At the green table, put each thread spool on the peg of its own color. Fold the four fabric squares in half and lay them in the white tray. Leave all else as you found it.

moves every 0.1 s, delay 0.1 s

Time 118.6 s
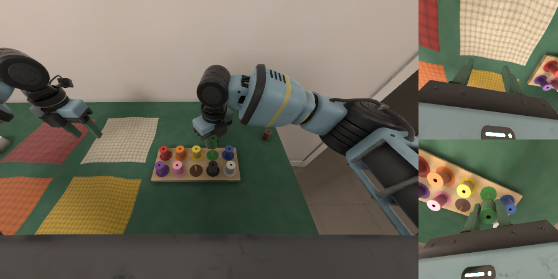C551 R503596327500600500581500559030e576551304 L401587329500600500600500496059e363541262 E500552

R500509499
R500510499
R500509500
R500507500
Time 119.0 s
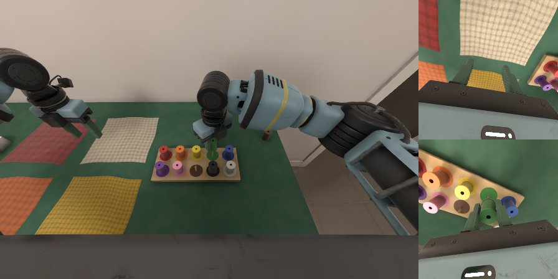C551 R503600326500600500581500559030e576553304 L401587329500600500600500496059e363541262 E500552

R500506500
R500506500
R500507500
R500507500e501500500
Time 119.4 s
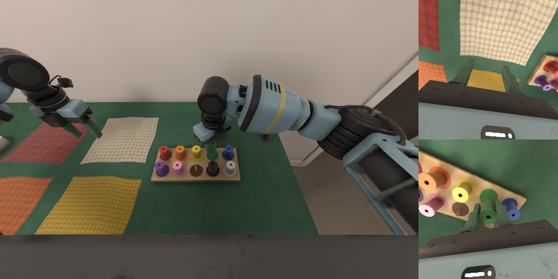C551 R503603326500600500581500559030e576554304 L401587329500600500600500496059e363541262 E500552

R500507500
R500506500
R501508500
R501510500
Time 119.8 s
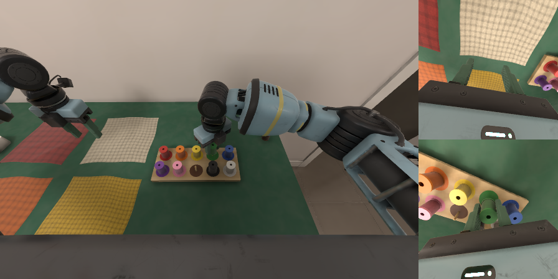C551 R503605326500600500581500559030e576555303 L401587329500600500600500496059e363541262 E500552

R500511500
R499510500
R499507500
R500504500
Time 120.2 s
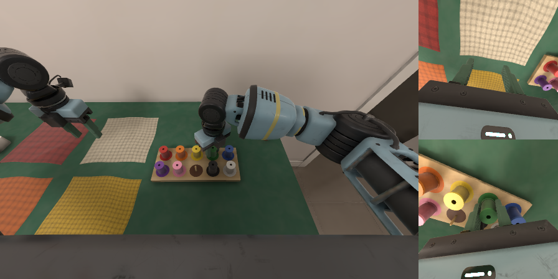C551 R503610326500600500581500559030e576557303 L401587329500600500600500496059e363541262 E500552

hold
hold
hold
R500500500500500500515
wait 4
